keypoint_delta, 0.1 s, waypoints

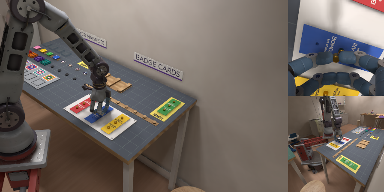R -167 822 1007, 0 100 0, 33 -1 94, 6, tips 18 -11 131, 18 11 131, -18 6 130, -18 -6 130. Base. Camera 1657, 3 58 81, 100 -5 0

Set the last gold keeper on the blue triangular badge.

R484505477502499505498499493t500508495i500487493m500488493r500510494 B500500500
